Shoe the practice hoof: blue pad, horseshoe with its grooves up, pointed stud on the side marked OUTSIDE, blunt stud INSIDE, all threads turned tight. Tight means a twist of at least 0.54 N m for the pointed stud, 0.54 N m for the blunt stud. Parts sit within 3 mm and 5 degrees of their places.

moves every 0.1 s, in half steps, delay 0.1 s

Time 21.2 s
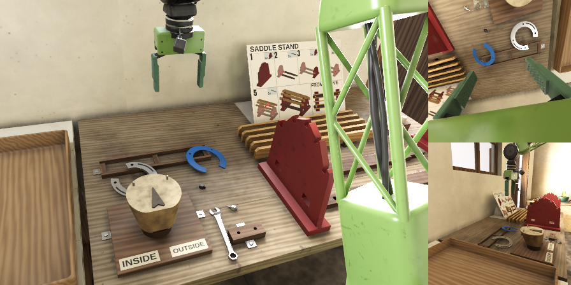C535 R484597455500600500406500465104e539495361

hold
B500502499
B500507496
B500514491
B500521486
B499528482
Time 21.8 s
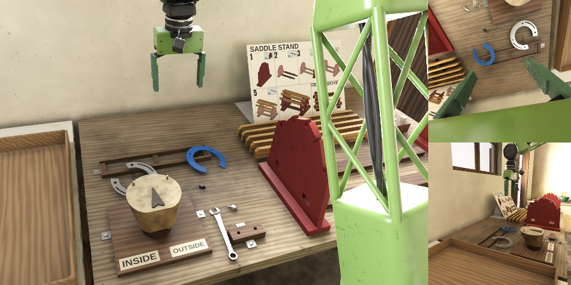C535 R483597455500600500406500467104e537495360

B499535478
B499541474
B497546470
B495552467
B494557465
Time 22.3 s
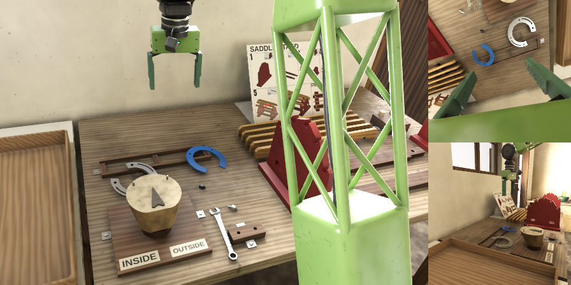C535 R481597456500600500403500476104e526495357

B492561462
B490565459
B488568457
B485569457
B482570456
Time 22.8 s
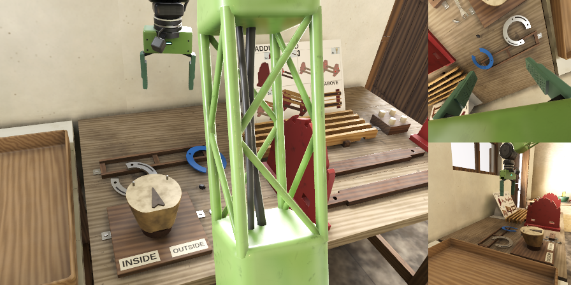C535 R477597454500600500400500491104e508495350

B480570455
B477569455
B475567456
B474565457
B473562458
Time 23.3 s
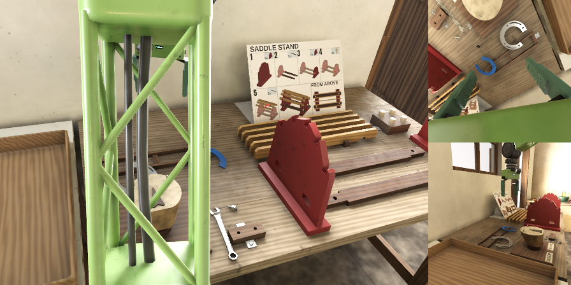C535 R474597446500600500400500507104e487495338

B472558460
B472554463
B473549466
B474543468
B477537471
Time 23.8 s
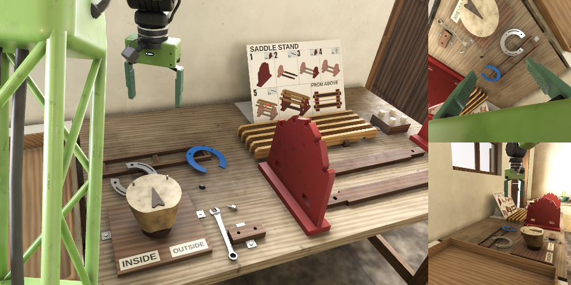C535 R471597435500600500402500521104e468495327

B479532475
B482526480
B485521484
B489515488
B493509493
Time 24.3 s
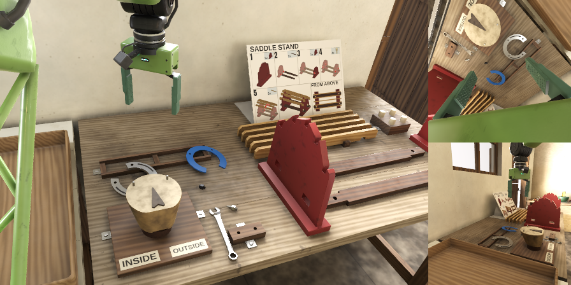C535 R471597427500600500404500529104e458495319

hold
hold
hold
hold
hold
R500496500
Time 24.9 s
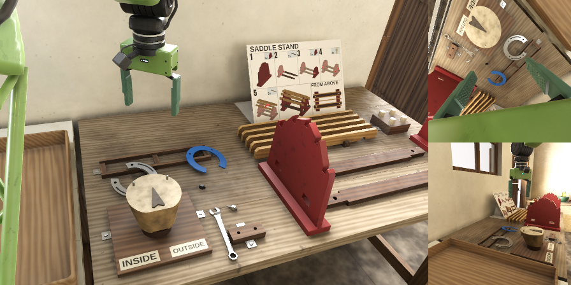C535 R471597426500600500405500530104e457495318

R500482500e500482500
R500466500e500464500
R500452500e500454500
R500450500e500456498
R500452500e500458498
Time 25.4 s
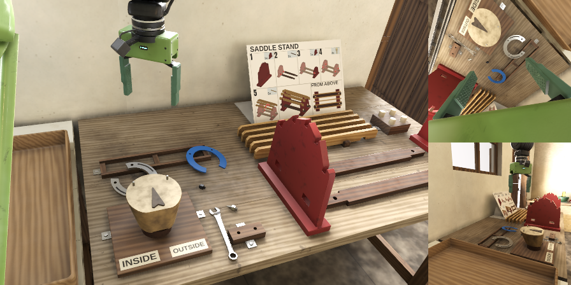C535 R471589426500600500405500530104e457489318

R500462500e500460500
R500478500e501466504
R500492500
hold
hold
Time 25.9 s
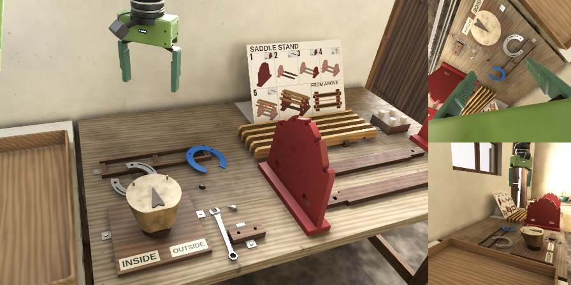C535 R471582426500600500405500530104e457480318

R500498500
hold
R503506505500500500460
R507518513500500500460
R513540528500500500460
